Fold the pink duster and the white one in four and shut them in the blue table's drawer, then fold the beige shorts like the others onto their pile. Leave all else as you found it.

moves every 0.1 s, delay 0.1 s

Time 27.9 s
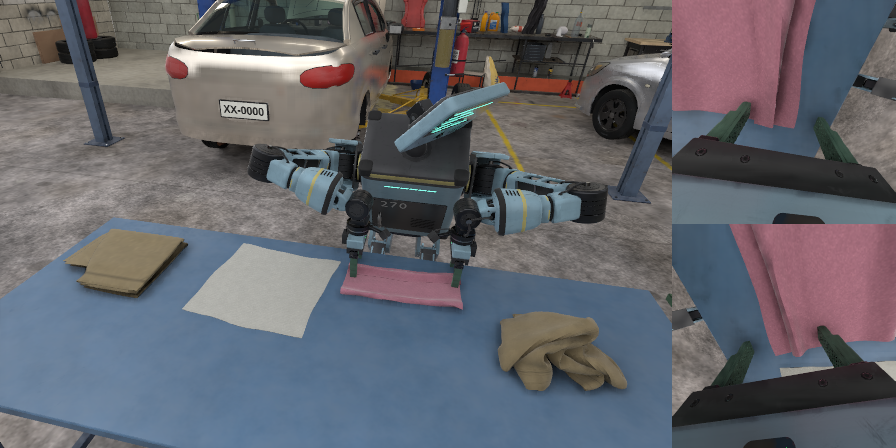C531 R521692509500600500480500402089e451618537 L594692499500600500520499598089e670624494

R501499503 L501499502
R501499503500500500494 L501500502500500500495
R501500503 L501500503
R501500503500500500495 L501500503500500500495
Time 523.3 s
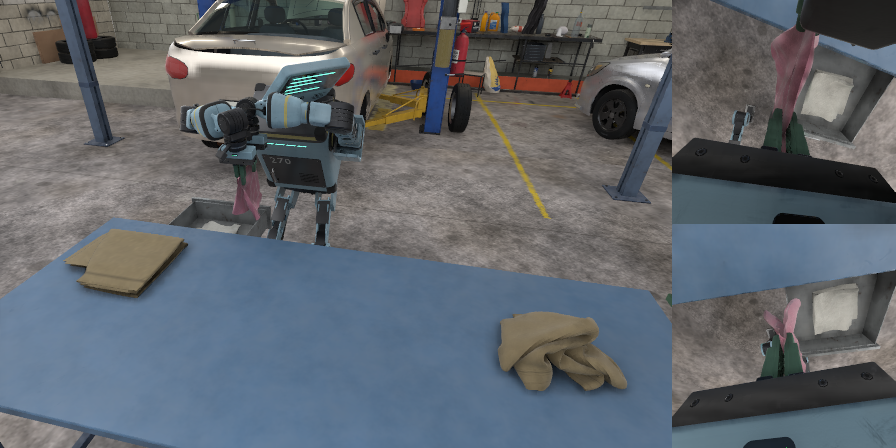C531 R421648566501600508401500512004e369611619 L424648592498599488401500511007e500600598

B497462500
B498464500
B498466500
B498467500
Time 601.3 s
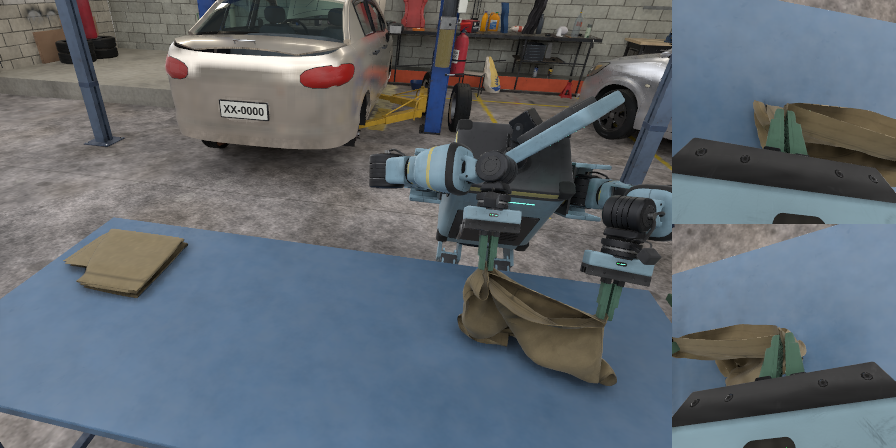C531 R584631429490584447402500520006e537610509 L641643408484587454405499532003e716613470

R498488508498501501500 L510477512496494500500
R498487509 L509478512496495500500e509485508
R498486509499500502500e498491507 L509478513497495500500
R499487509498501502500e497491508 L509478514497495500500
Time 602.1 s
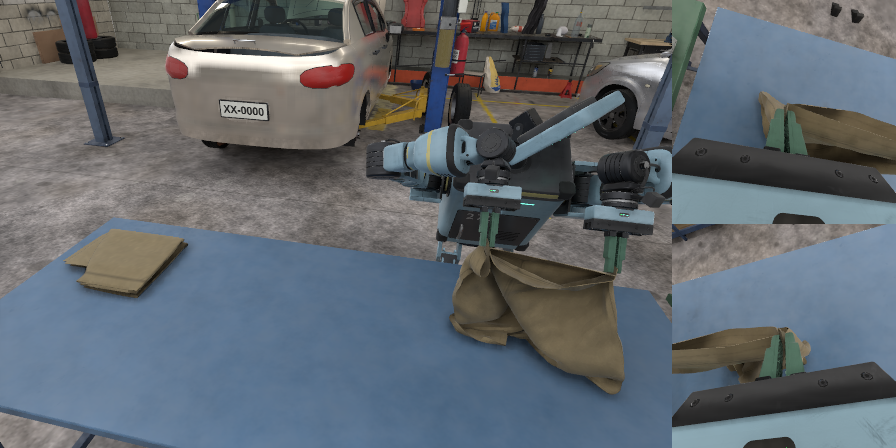C531 R585620437489581442402501520006e535605514 L646624421487581444402499521003e722604476

R501486514498501501500 L508480517496499499500
R501486515498501501500 L508481518497499499500
R501486514498501502500 L507482517497499500500
R500488512498501502500 L507485515497499500500
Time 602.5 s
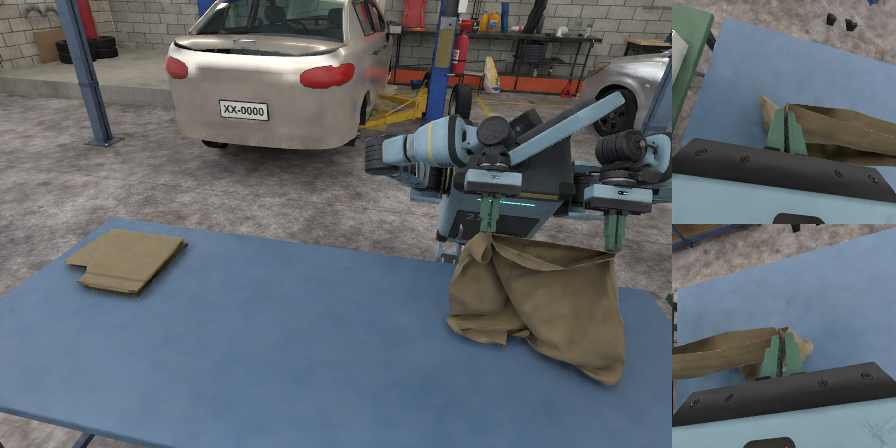C531 R587614443488578439402501520006e534602516 L647615429486578439402499521003e725601478

R500490510 L507488512
R499493508 L505491507499499499500
R498496505500500501500 L504495504
hold
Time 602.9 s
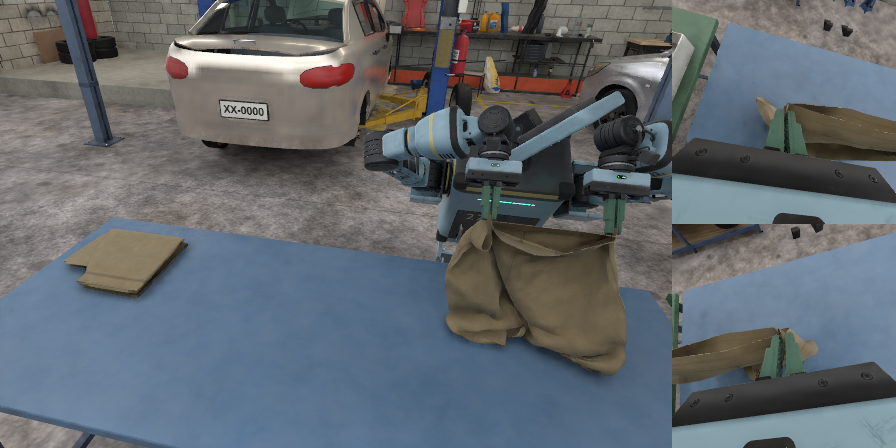C531 R587611447488577437402501520006e534600518 L649611434486577437402499521003e727599480

R497500501500501501500
hold
R497500500
hold
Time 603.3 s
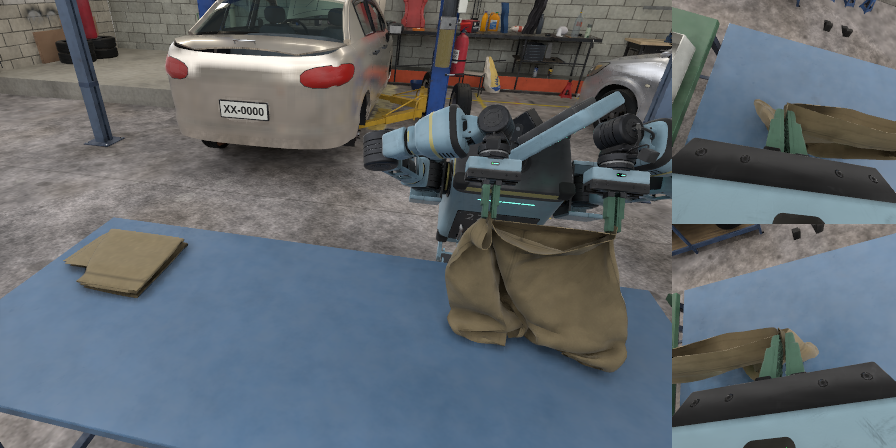C531 R587610447488577437402501519006e534600518 L649611435486577437402499521003e727599480

hold
hold
hold
hold
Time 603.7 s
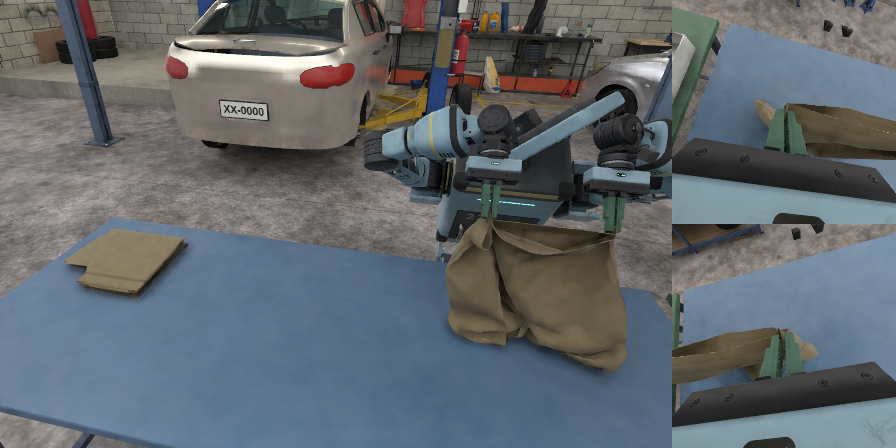C531 R587610447488577437402501520006e534600518 L649611435486577437402499521003e727599480

R499500500 L500500499
R502500499 L498500500
R503500499 L497500500
R504500499 L497500500
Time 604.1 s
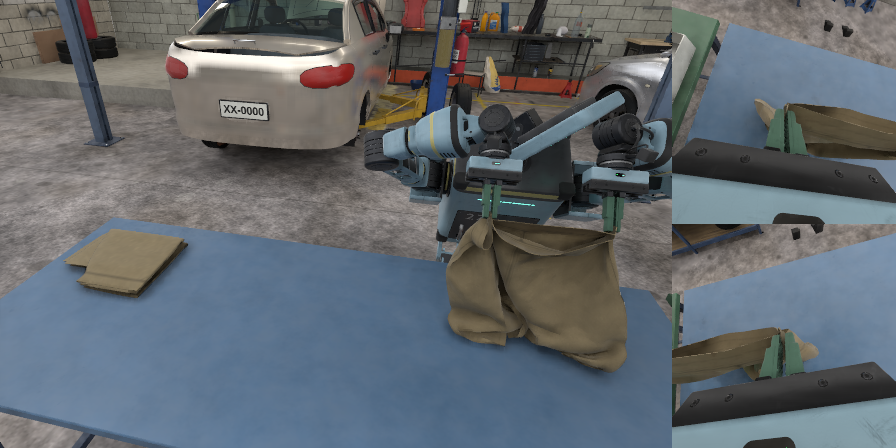C531 R588610447487577437402500520006e535600517 L648611435487577437402500521003e725598480

R503500499
hold
hold
hold
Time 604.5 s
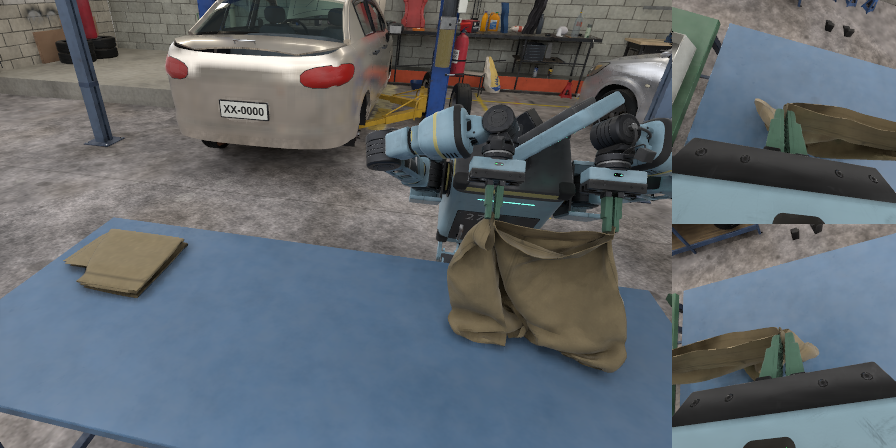C531 R589610446487577437402500520006e535599517 L647611435487577437402500520003e725598480

hold
B500499500
B500496500
B500491500
L498499501 B500487500
B500482500
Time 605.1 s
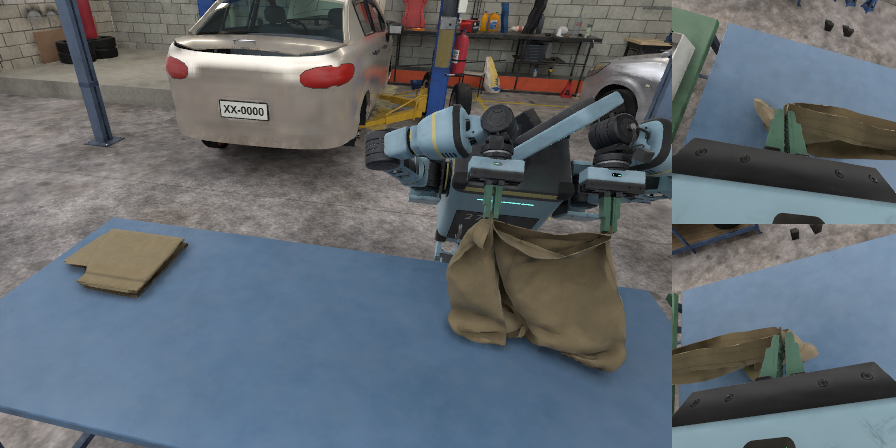C531 R588610447487577437402500520006e534599517 L646611435487577437402500520003e723598480

B500478499
B500475499
B500472500
L500500500 B500469500
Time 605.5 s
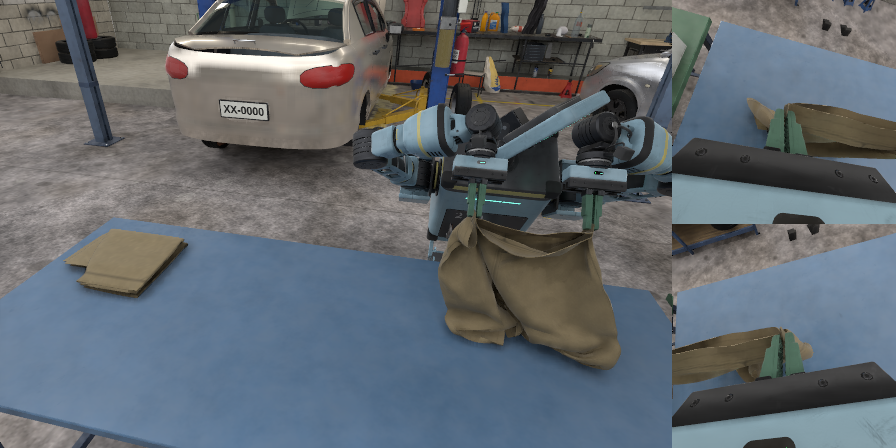C531 R578610449487577437402500521006e525599519 L636610437487577437402500521003e714598482

B499467500
B499465499
B500463499
B500462499
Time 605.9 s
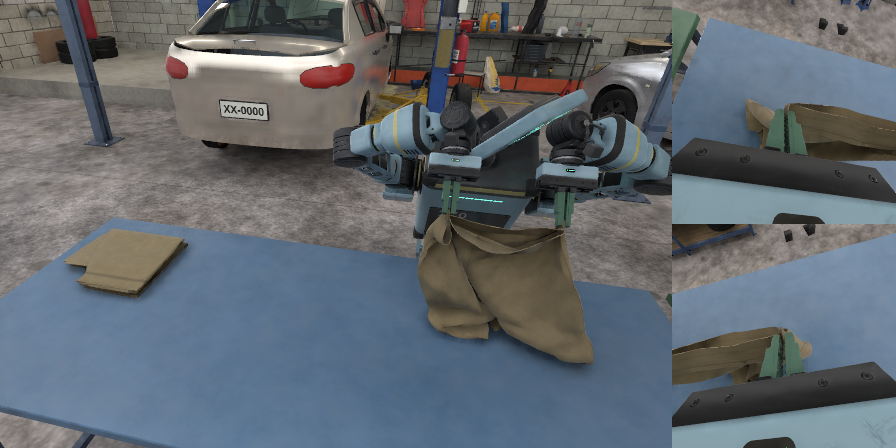C531 R562610452487577437402500521006e507599523 L621610440487577437402500521003e696598485

B500462500
B500462500
B500463500
B500465499
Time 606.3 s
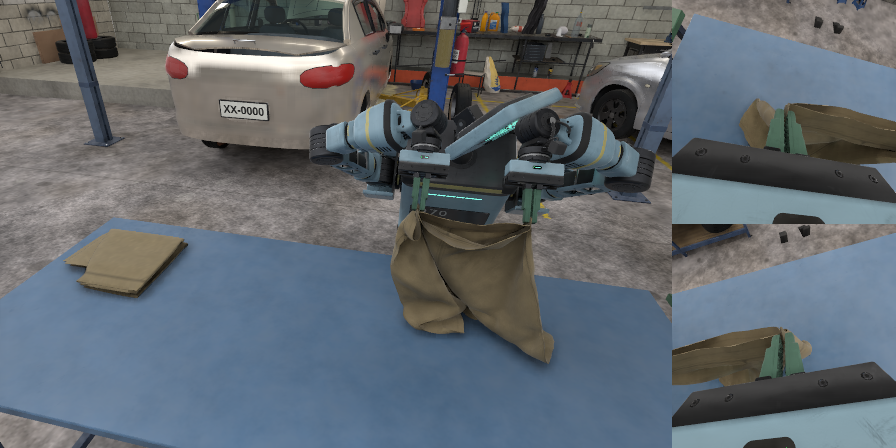C531 R548610455487577437402500521006e494600526 L606611443487577437402500521003e684598488

B500467499
B499469500
B499471500
B500474500
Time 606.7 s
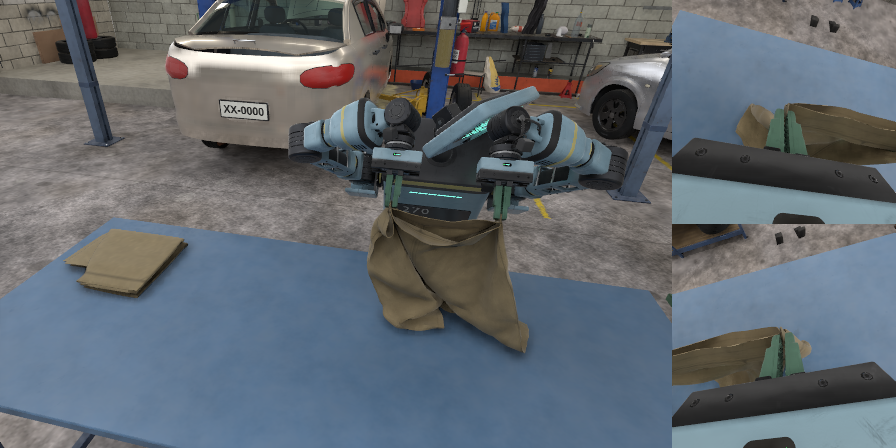C531 R532611459487577437402500521006e477600530 L590611447487577437402500521003e666598492

B500477499
B500481500
B500486500
B500490500
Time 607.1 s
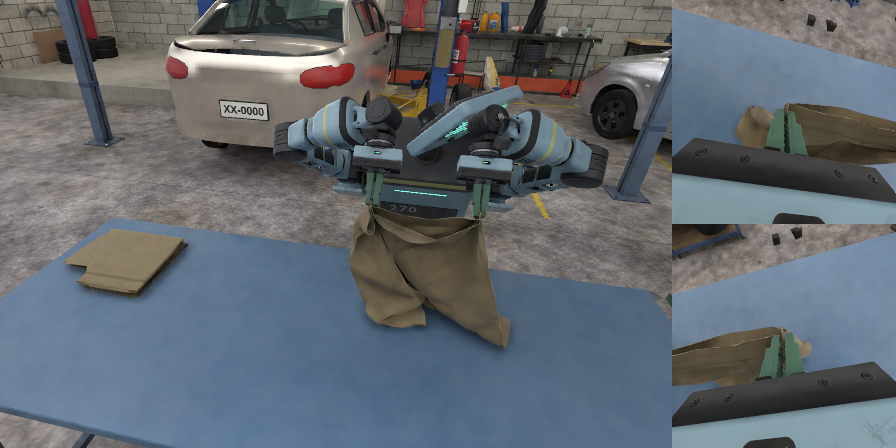C531 R522611461487577437402500521006e469600532 L580611449487577437402500521003e658598493

B500495500
hold
hold
hold
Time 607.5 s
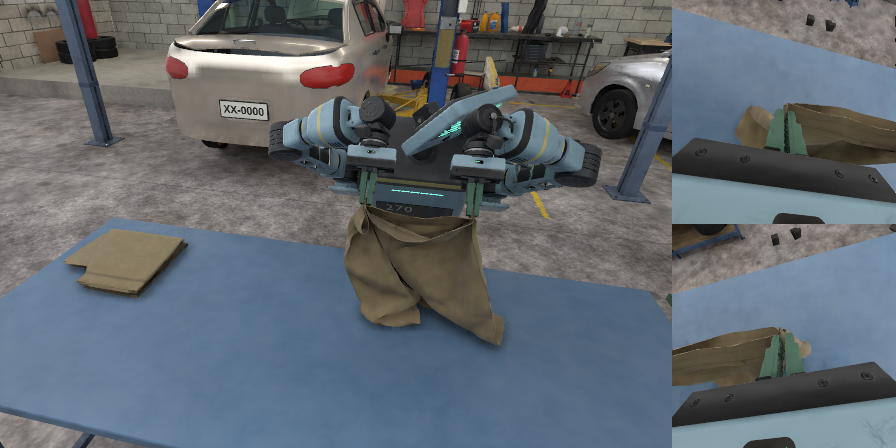C531 R521610461486577437402500521006e468600532 L579611449487577437402500521003e657598494

hold
hold
hold
hold
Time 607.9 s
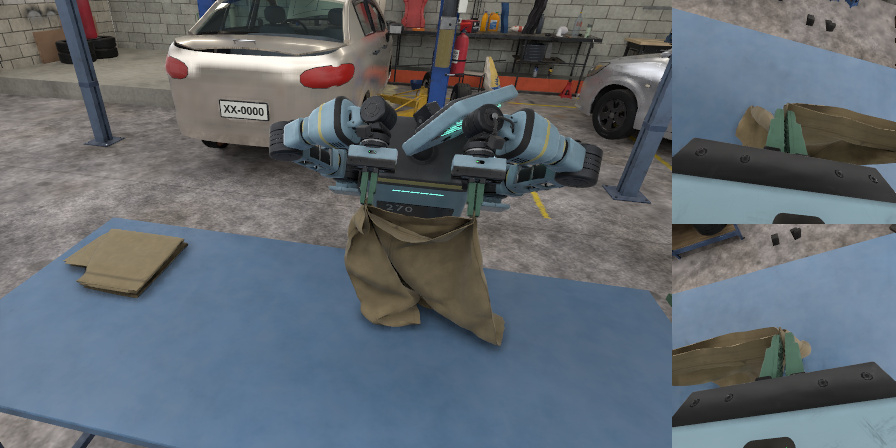C531 R521610461486577437402500521006e468599532 L579611449487577437402500521003e657598494

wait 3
R499501499 L499501499
R496503498 L497501499
R492506495501500500500 L493503497501500500500
R489509493502500499500 L489504496
R486512490503500499500 L487506494501500499500
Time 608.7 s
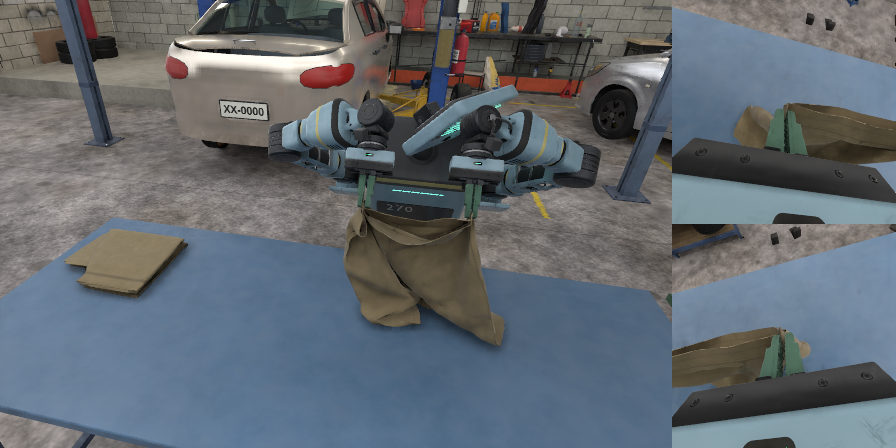C531 R518613459487578439402500521006e466601532 L576612448486577438402500521003e654599493

R483514488503500499500 L485508493502500499500
R482516488503500499500 L484509493
R482518488503500499500 L483509493502499500500
R484518488502500500500 L484510493
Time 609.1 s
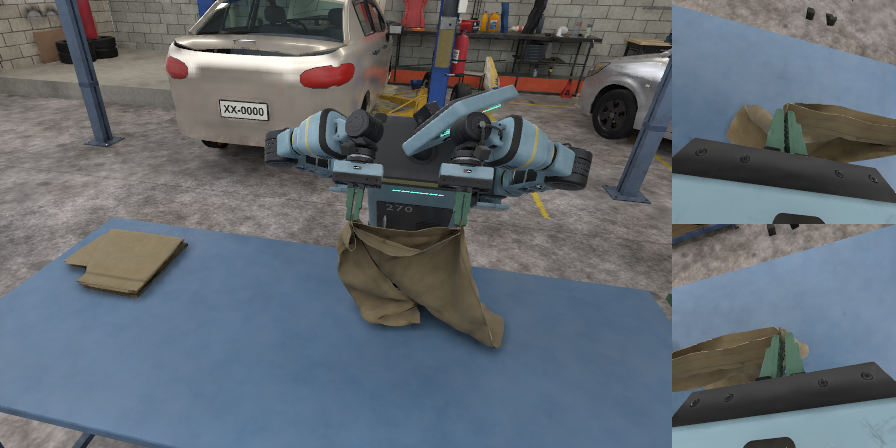C531 R511620453488581442402500521006e463606531 L570615444487579440402500521003e647600490

R484518488502500500500 L484510494502500499500
R485518489503500499500 L485510494
R486519490503500499500 L486511494502500500500
R488520490503500499500 L486511494502499500500
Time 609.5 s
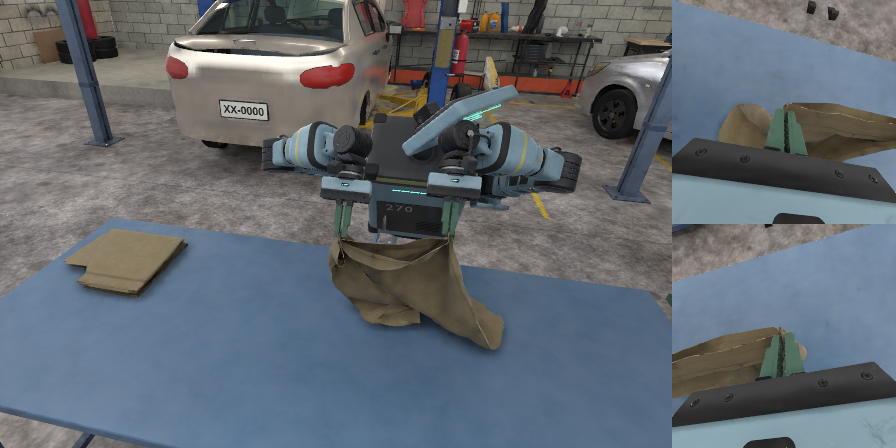C531 R505628448489583446402500521006e462611530 L563620441488581443402500521003e641602489

R489520490503500499500 L487511495
R489521490503500499500 L487513495502500499500
R489521490503500500500 L488514495e488503499
R490522491503500500500 L488515496502500500500
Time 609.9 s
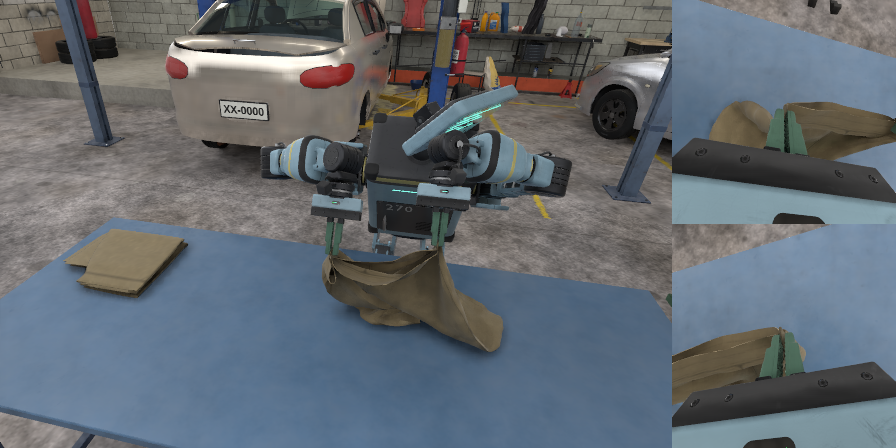C531 R500637443489586450402500521006e461616528 L558626438489583445402500520003e635604487

R491523491503500499500 L487515496502500500500
R490525491503500499500 L487517495503500499500
R490525491503500499500 L487518495
R491525491503500499500e501507496 L488518496502500500500
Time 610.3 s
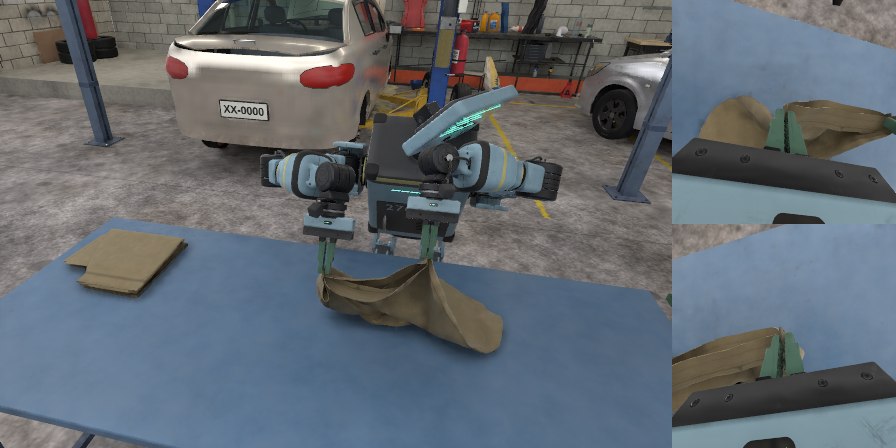C531 R496648439490588454402500521006e461621526 L552633436489585448402500520003e629607486

R493525492503499499500e501508496 L489517497502500500500
R493525493503500499500 L490516497502500499500
R493526493503500499500 L491517497502500499500
R494525493503500500500 L492515497502500500500
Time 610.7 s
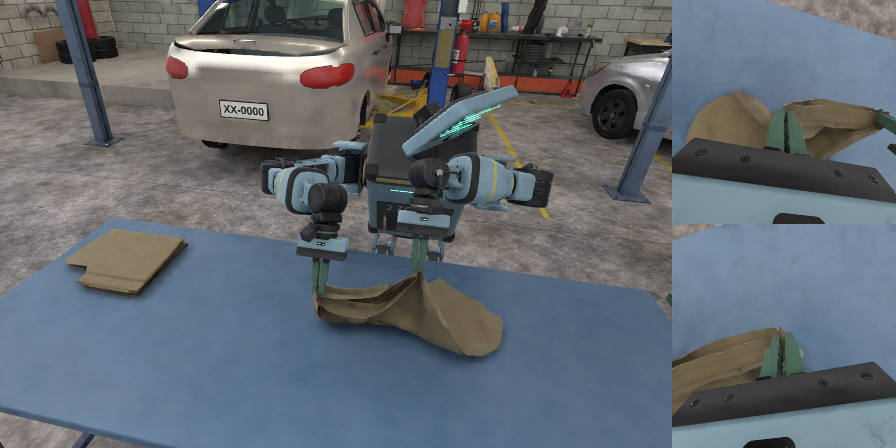C531 R493659435492591459402500520006e461625524 L548640434490587451402500521003e624611485

R496525494503500500500 L495513498502500500500
R497525495503500500500 L497511499502500499500
R498524495503500500500 L498509499502500499500
R503524495504501502500 L501508499
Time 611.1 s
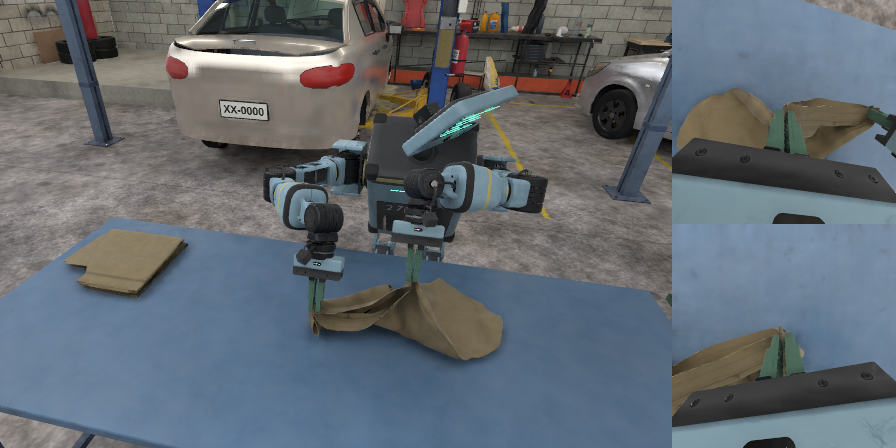C531 R492668433492592462402499520006e462629522 L546645434490588453402500521003e623613484

R508523494504501505500 L504506499502499500500
R513522494503501506500 L506505499e504499499
R515521494503501505500 L506503499501500500500
R516519495503502505500 L506501499
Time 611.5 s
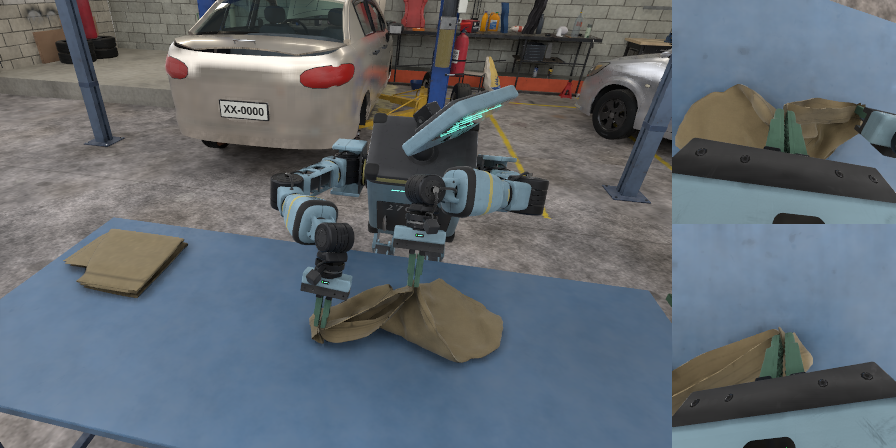C531 R497679430484593468403491522006e470633517 L548648433491589455402500520003e624614484

R517518495503502506500 L506500499
R518514495503501507500 L507500498
R519512495503501506500 L506499498
R517510495503501505500 L505499499
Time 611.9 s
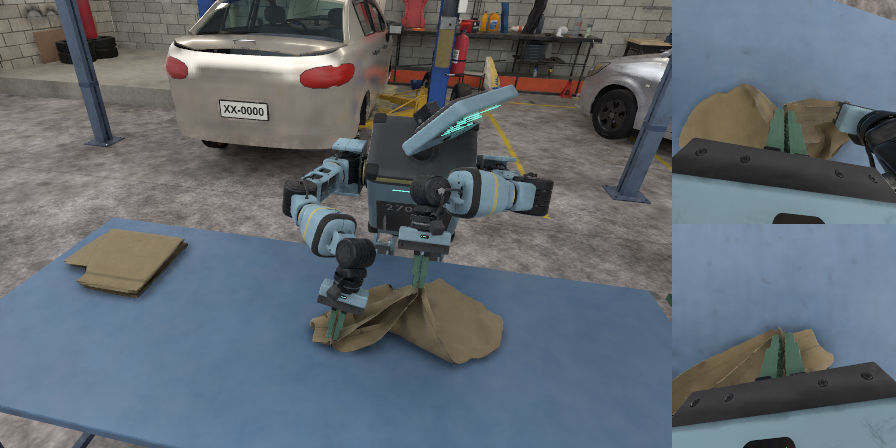C531 R505686428475593472405481523006e480635511 L550648432490589456402500520003e627615483

R514508496502501504500 L504499500
R510505498501500503500 L503500500
R507503499501500502500 L502500499
hold
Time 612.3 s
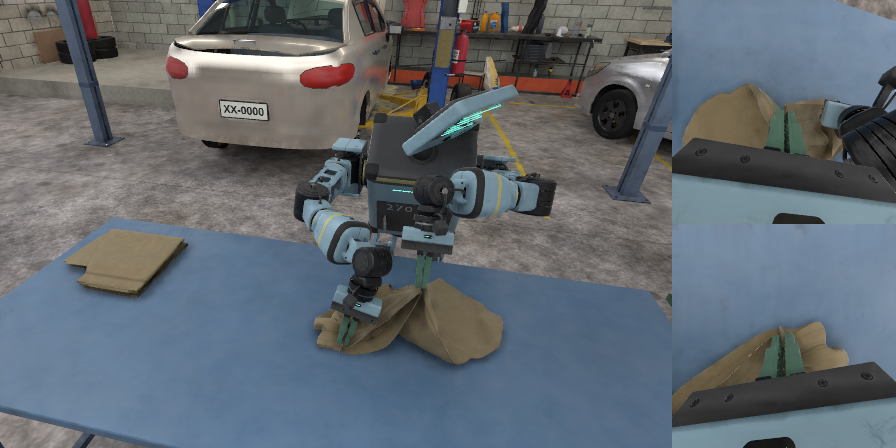C531 R509688428471592474406477523006e486636509 L552648432490589455402500520003e628615483

hold
hold
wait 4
L501499500
hold
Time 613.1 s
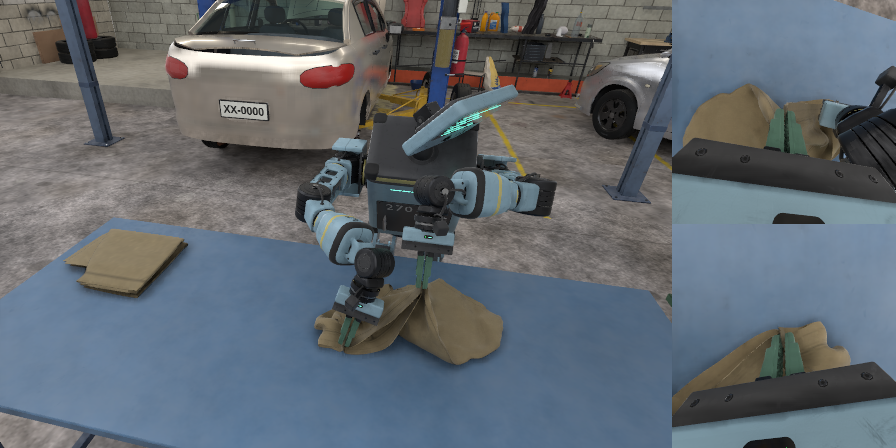C531 R510688428470592475406476523006e487636508 L552648432490589456402500520003e628615483

hold
hold
hold
R500500500500500500509
hold
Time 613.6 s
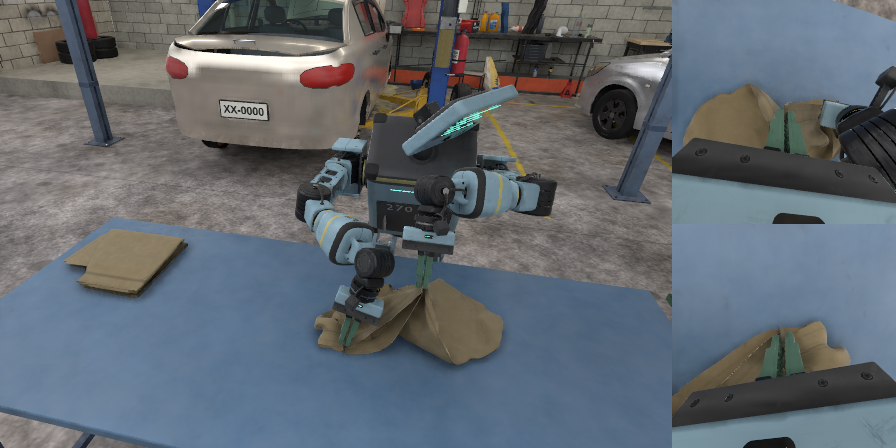C531 R510688428470592475406476523014e487636508 L552648432490589456402500520003e628615483

R500500500500500500516
hold
hold
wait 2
R500499500500500499500
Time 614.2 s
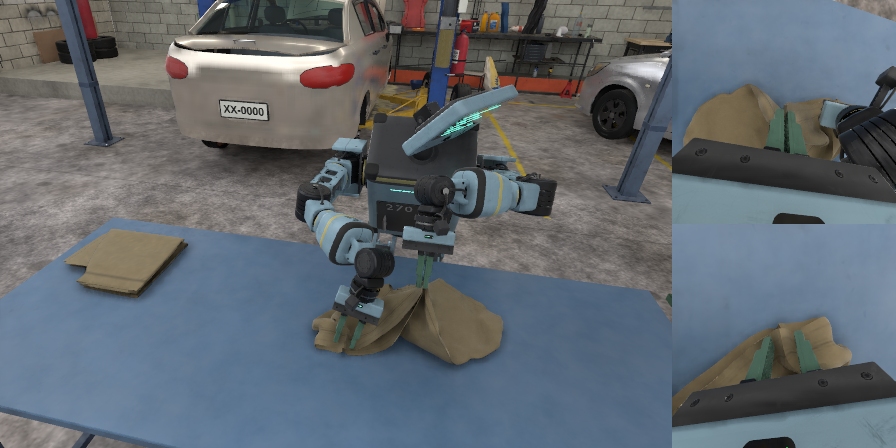C531 R510688428470592475406476523030e487636508 L552648432490589456402500520003e628615483

R500496500
R500492500499500498500
R500488500499500496505
R498485501499499495500
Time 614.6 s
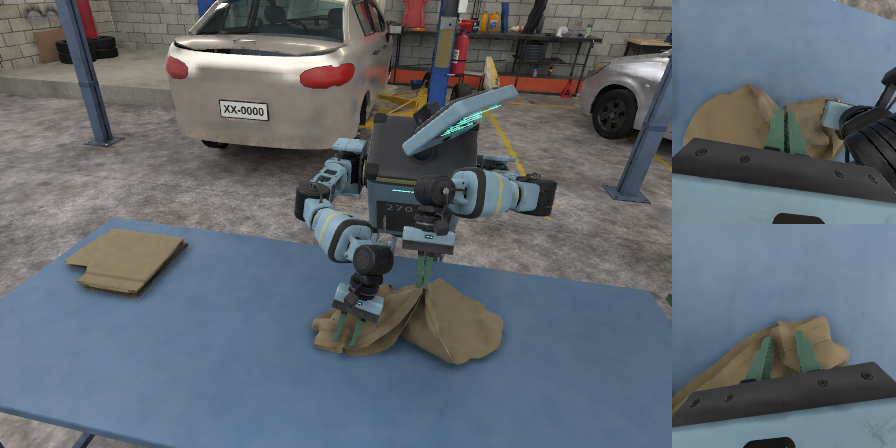C531 R510685428474593474405480523034e486635509 L552648432490589456402500520003e628615483

R495485502499499494508
R491485503500499493500
R486487505500499493508
R483489506500499493500
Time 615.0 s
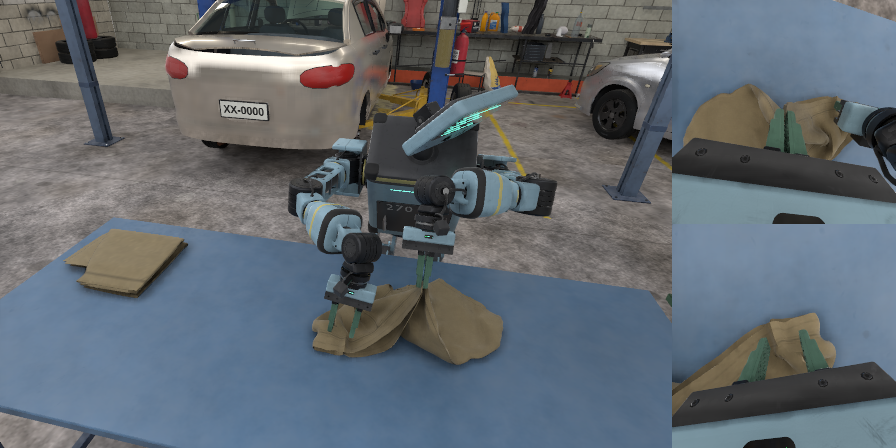C531 R507680428482595474403488522048e482633511 L552648432490589456402500520003e628615483

R482493506500499493500
R483497505500499493500
R485501505501499494500
R489503504
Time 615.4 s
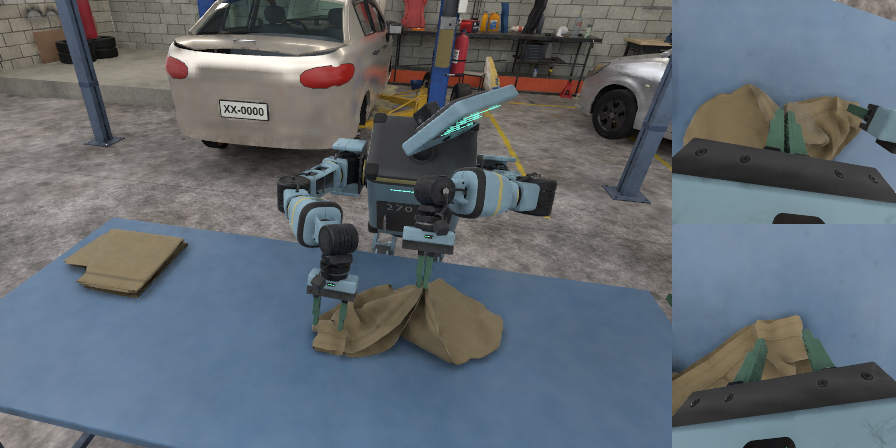C531 R499677431493596474402498520050e472633515 L552648432490589456402500520003e628615483

R493503503500500498500
R497502502
hold
hold
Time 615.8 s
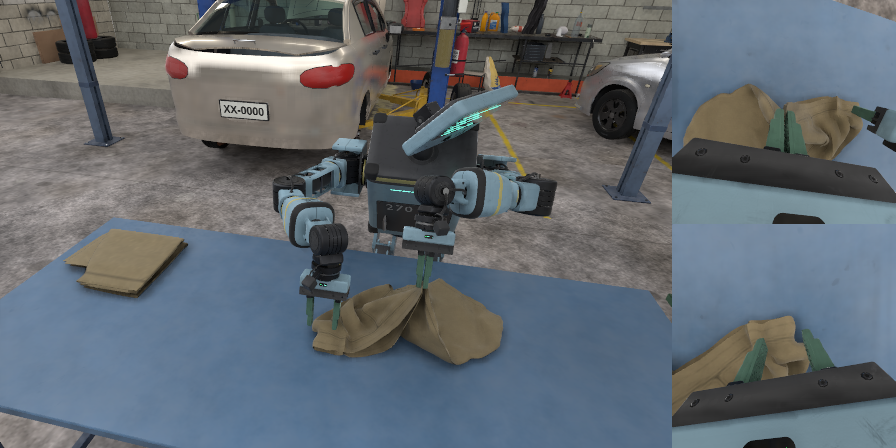C531 R497678432495596474402500520050e470634517 L552648432490589456402500520003e628615483

hold
R500502499
R499504498500500500503
R498508496
R498511495
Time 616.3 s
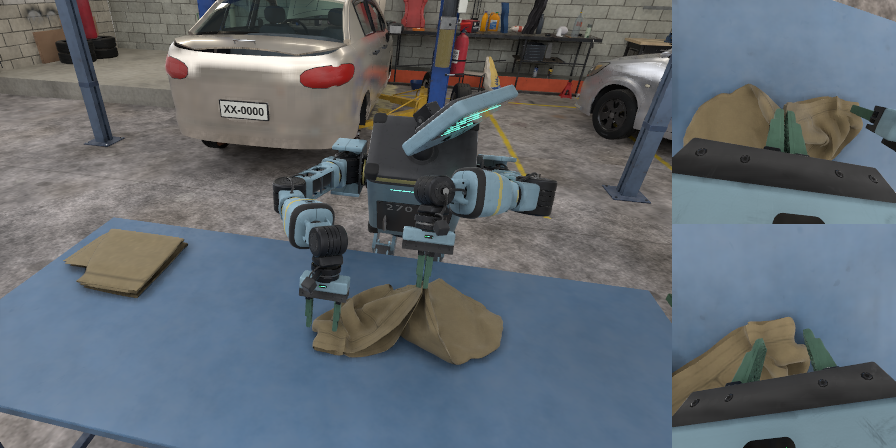C531 R496680431495597474402500520053e471635516 L552648432490589456402500520003e628615483

R498513495
R498513495500500500503
R499514497
R500515499
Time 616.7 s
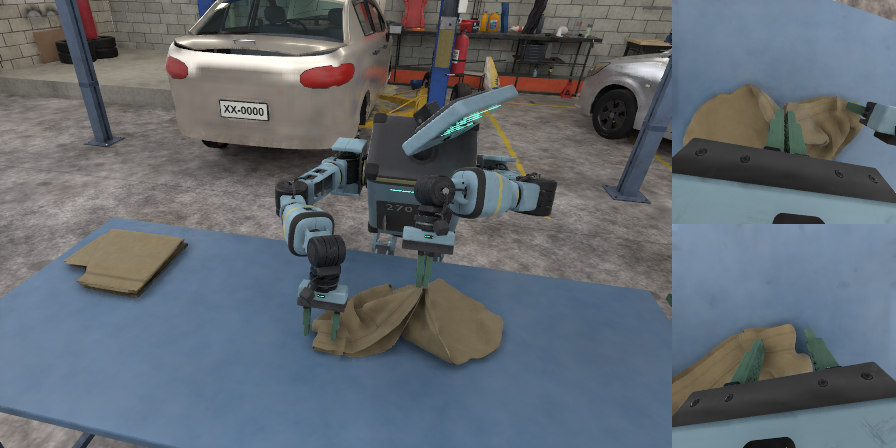C531 R496686429495597475402500520056e472638515 L552648432490589456402500520003e628615483

R500514500
R499513500
R500510500
R500506500
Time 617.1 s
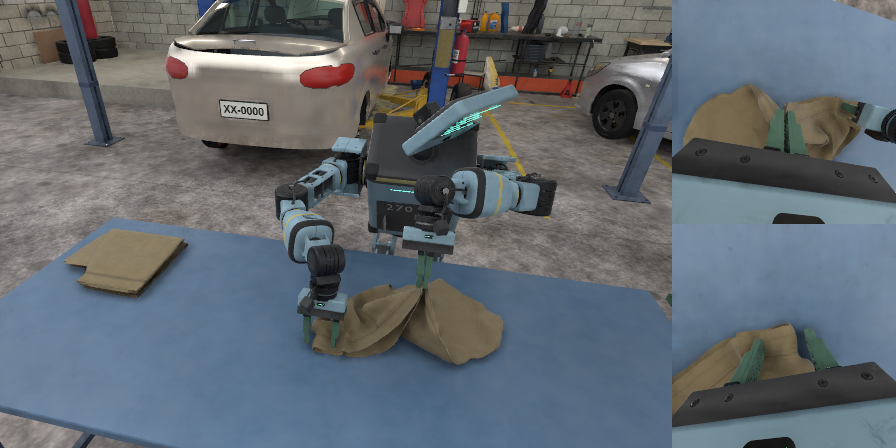C531 R496691429495597475402500520056e472640515 L552648432490589456402500520003e628615483

hold
hold
hold
R500503500501500500496
hold
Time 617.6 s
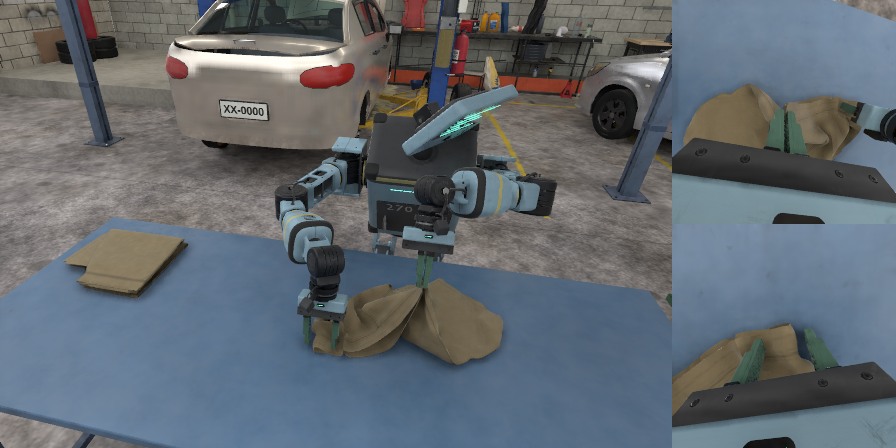C531 R496691429495596474402501520056e471641515 L552648432490589455402500520003e628615483

hold
R499503500500500501500
R499503500500500501496
hold
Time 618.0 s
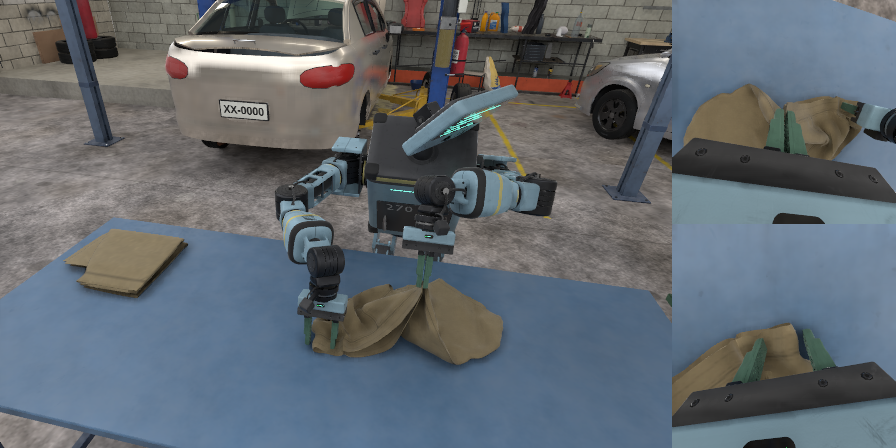C531 R496691428496596474402501520048e472641515 L552648432490589455402500520003e628615483

R499503500501500501495
hold
hold
hold
R499503500500500501494
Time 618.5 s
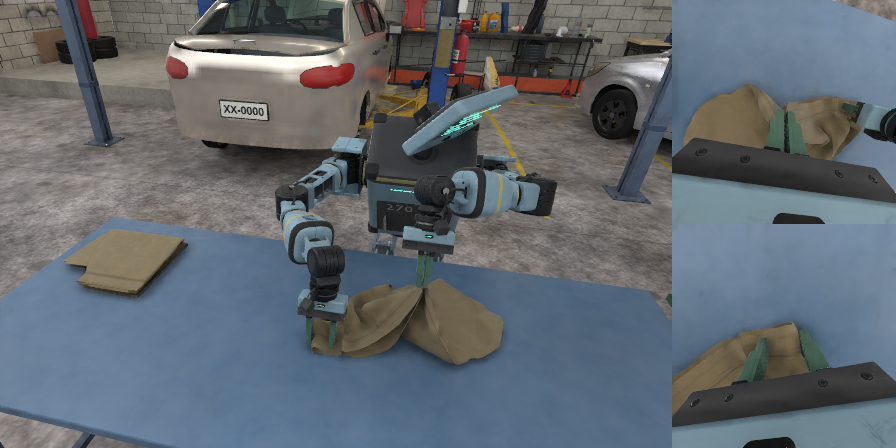C531 R496691428495597475402501520043e472641515 L552648432490589455402500520003e628615483

hold
hold
hold
R499503500501500500496
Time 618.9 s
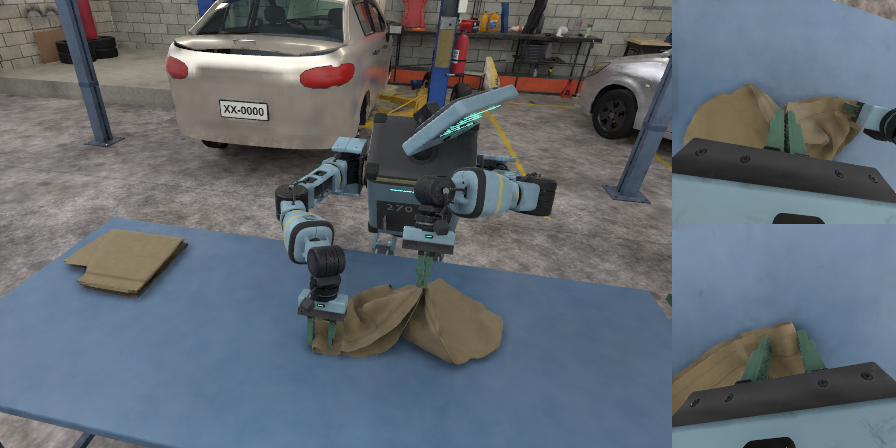C531 R496691428495596474402500520037e472641515 L552648432490589455402500520003e628615483

hold
hold
hold
R500503500500500501496
hold
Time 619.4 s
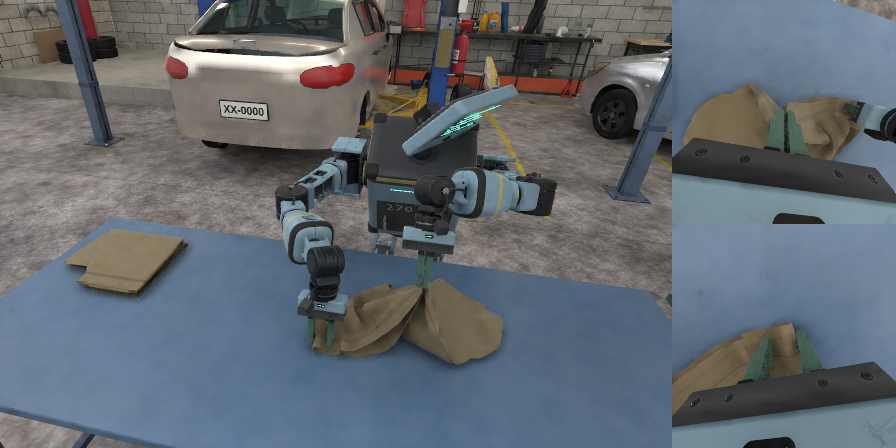C531 R496691428495597475402501520030e472641515 L552648432490589455402500520003e628615483

R499503501
hold
R499503500501500500495
hold
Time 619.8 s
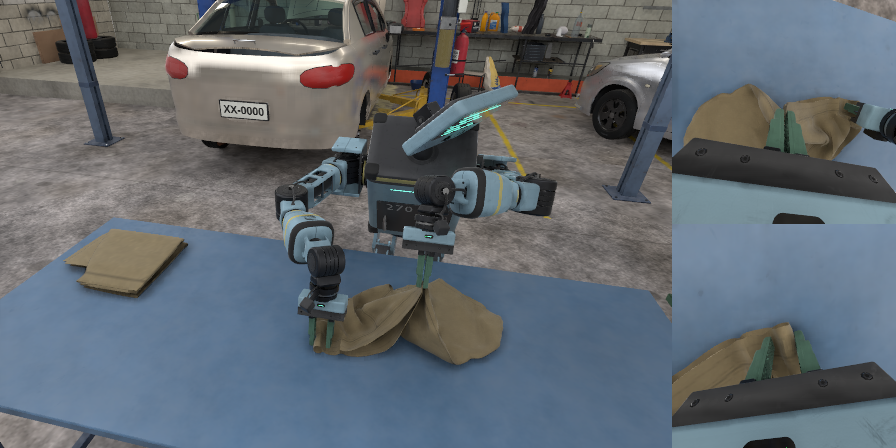C531 R496691428495596474402500520025e472641515 L552648432490589455402500520003e628615483

hold
hold
R500503500500500501495
hold
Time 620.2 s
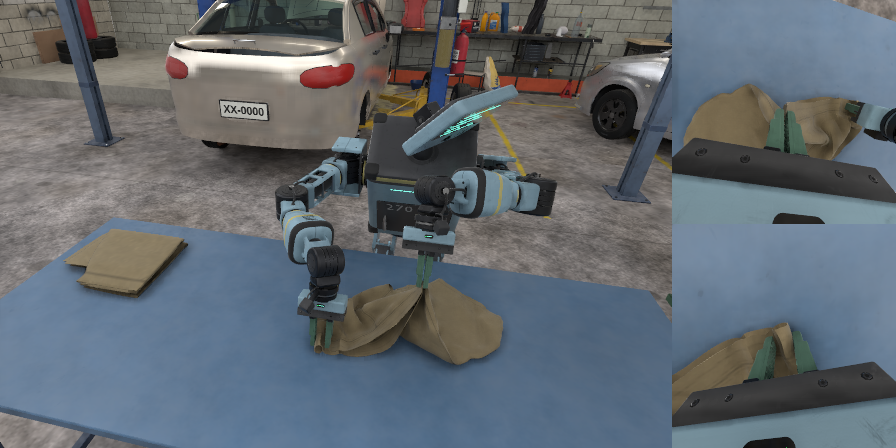C531 R496691428495597475402501520021e472641515 L552648432490589455402500520003e628615483

hold
hold
R499504500501500500496
hold
hold
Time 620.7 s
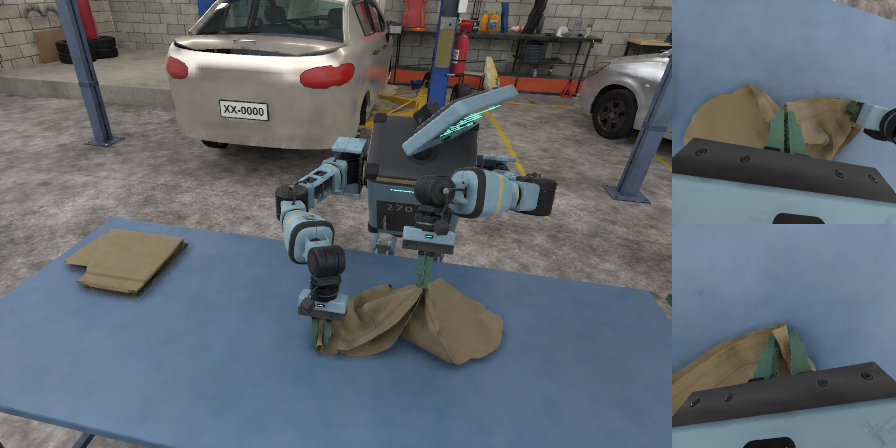C531 R496691428495597474402500520017e472641515 L552648432490589455402500520003e628615483

hold
R499503501500500500495
hold
hold
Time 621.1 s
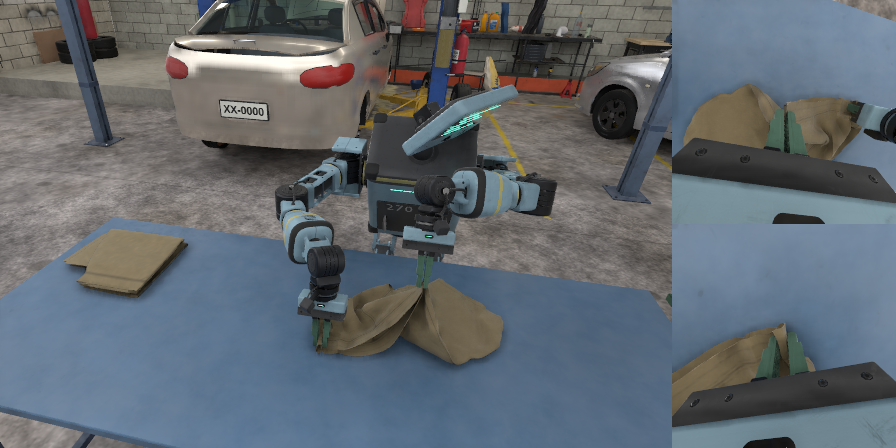C531 R496691429495596474402501520013e471641515 L552648432490589455402500520003e628615483

R500504500
R500504500501500501494
R500503500501500501494
hold
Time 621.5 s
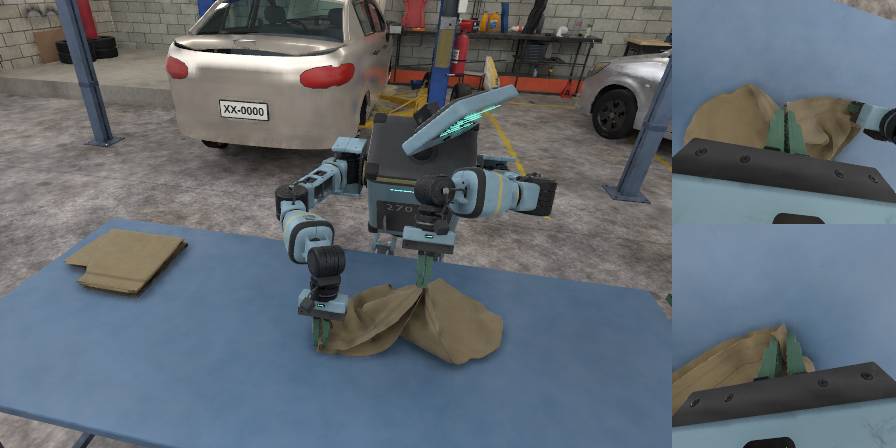C531 R496691428495597474402500520009e472641515 L552648432490589455402500520003e628615483

hold
hold
R499504500
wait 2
R499501500 L501500500
R500497500500500500500 L502500499
R501491500499500500500 L504499498
R502483500 L506497498
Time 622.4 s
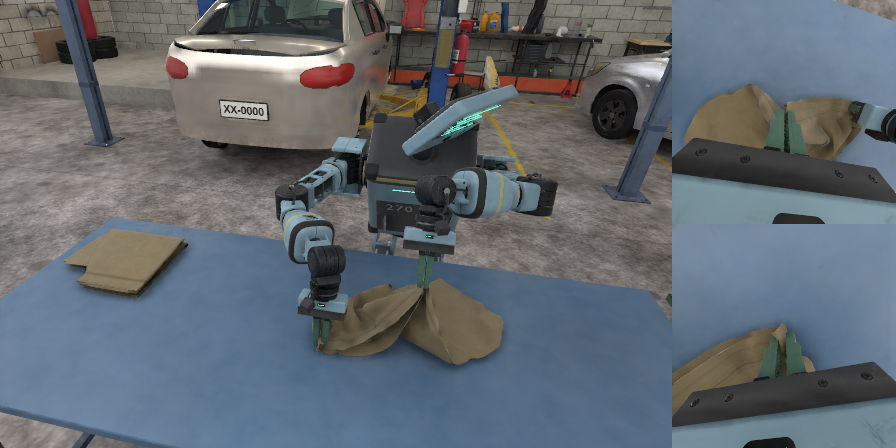C531 R496689428495596474402500520008e472640515 L553648432490589456402500520003e629615483

R503476501499500500500 L509496498
R504472501498500501500e499484502 L512495498
R504470501497500501500e498482503 L514494497
R505471503497500501500 L514493497
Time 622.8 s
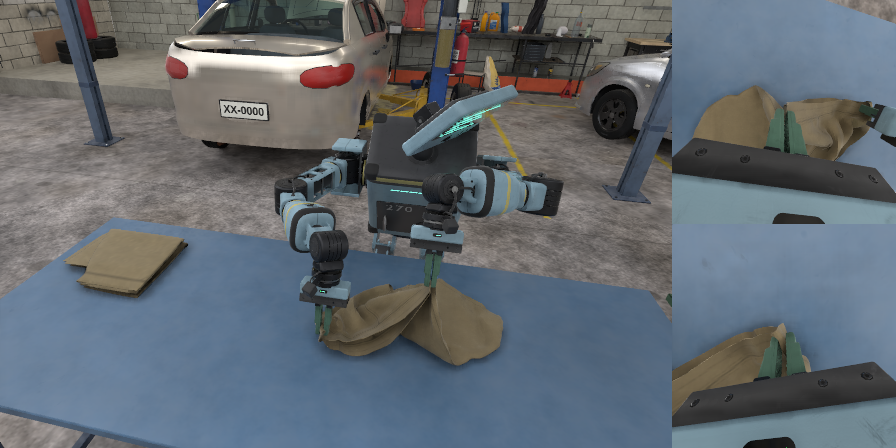C531 R497678429494596471402500520008e471634516 L558646431490589455402500520003e633614483

R506470504497500501500 L515491498499500500500
R507471506497500501500 L517491499498500500500
R508470508496500501500 L519489500
R508471510496500501500 L519488502499500500500e519493503
